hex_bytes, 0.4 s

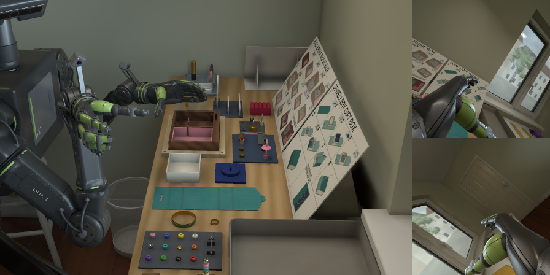R -151 463 948, 89 -8 -45, -45 -8 -89, 96, tips 15 -12 123, 21 106 124, 4 106 125, -13 107 122, -28 104 102. L -70 640 1427, 37 13 -92, -88 36 -30, 96, tips 15 24 117, 21 -118 117, 4 -118 118, -13 -118 115, -28 -115 95. Base. Camera 900, 0 46 89, 100 0 0

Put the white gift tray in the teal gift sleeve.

8067F57F98008008000008008008008008008008008008008008008008008008002F08FD75344E3386E10007FF7E180A80082981580081980F800800800800800800800800800
